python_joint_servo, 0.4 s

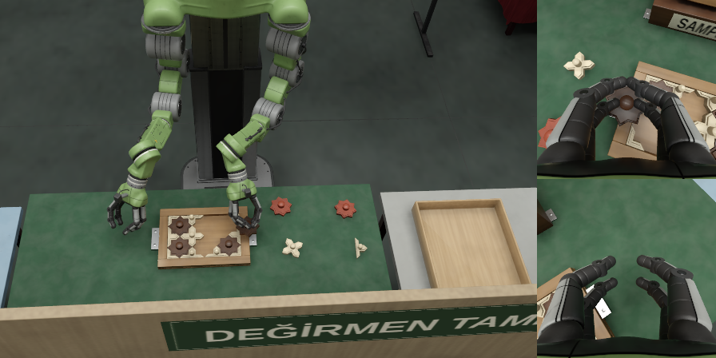R joints 10 -24 83 58 135 98 -98, 586 -355 108, 51 -35 -79, -57 -82 0, 28, tips 18 -22 146, 18 22 146, -18 22 146, -18 -22 146. L joints -30 -10 58 72 116 107 -85, 591 41 92, 65 19 -74, 28 -96 0, 0, tips 18 6 146, 18 -7 146, -18 -17 147, -18 19 147. Torso joints 683. Base. Camera 1506 -63 1674, -56 10 -82, 9 99 5
right.servo_j([0.182, -0.420, 1.455, 1.006, 2.360, 1.711, -1.713])
right.gripper.move(0.028)
right.move_thumb(0.018, -0.022, 0.146)
right.move_index(0.018, 0.022, 0.146)
right.move_middle(-0.018, 0.022, 0.146)
right.move_ring(-0.018, -0.022, 0.146)
left.servo_j([-0.531, -0.171, 1.006, 1.261, 2.033, 1.866, -1.486])
left.gripper.move(0.000)
left.move_thumb(0.018, 0.006, 0.146)
left.move_index(0.018, -0.007, 0.146)
left.move_middle(-0.018, -0.017, 0.147)
left.move_ring(-0.018, 0.019, 0.147)
torso.move(0.683)
base.move(0.000, 0.000, 0.000)

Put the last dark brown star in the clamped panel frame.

left.servo_j([-0.698, -0.153, 0.990, 1.223, 1.933, 1.931, -1.384])
left.move_thumb(0.018, 0.004, 0.145)
left.move_index(0.018, -0.003, 0.145)
left.move_middle(-0.018, -0.012, 0.145)
left.move_ring(-0.018, 0.014, 0.145)
